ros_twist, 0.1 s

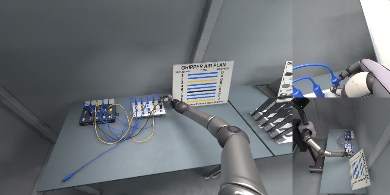R 689 -167 73, 38 79 -49, 90 -44 -1, 2, tips 13 29 104, 13 50 106, 5 37 53, -8 36 47. Base. Camera 130 -10 680, 69 -7 -72, -11 -99 0

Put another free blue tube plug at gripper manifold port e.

twist: {linear: {x: -0.002, y: -0.008, z: -0.002}, angular: {x: 0.00, y: 0.00, z: 0.00}}
gripper: {position: 0.000}
thumb: {thumb_x: -0.001, thumb_y: 0.011, thumb_z: -0.010}
index: {index_x: -0.002, index_y: -0.011, index_z: -0.010}
middle: {middle_x: 0.000, middle_y: 0.000, middle_z: 0.000}
ring: {ring_x: 0.000, ring_y: 0.000, ring_z: 0.000}
cmd_vel: {linear: {x: 0.000, y: 0.000}, angular: {z: 0.00}}
